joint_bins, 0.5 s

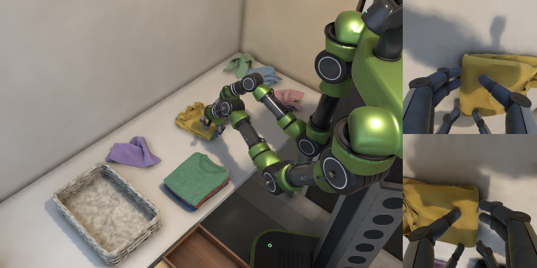R joints 35 -6 120 23 -69 165, 460 -408 865, 20 10 -97, -95 28 -17, 28, tips 0 -23 146, 12 22 147, -12 22 147. L joints -54 30 72 -22 -57 -140, 499 -307 865, 10 -21 -97, 92 -35 17, 27, tips 0 23 146, 12 -21 146, -12 -21 147. Torso joints 597. Base. Camera 350 865 2050, 11 -69 -72, -99 -17 1

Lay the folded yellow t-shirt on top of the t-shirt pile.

128 125 120 130 137 124 55 128 128 128 128 128 128 128 128 128 128 127 119 125 137 133 54 128 128 128 128 128 128 128 128 128 128 128 128 128
